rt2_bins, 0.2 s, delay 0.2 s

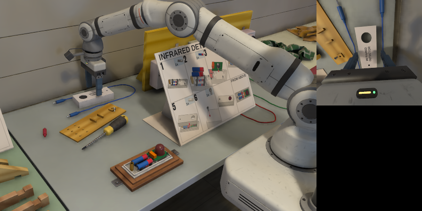R 760 210 49, 0 1 -100, 100 -8 0, 68. Base. Camera -181 774 631, 62 -60 -51, -66 -74 6

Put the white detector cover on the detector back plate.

0 126 131 124 128 128 126 97 128 128 128
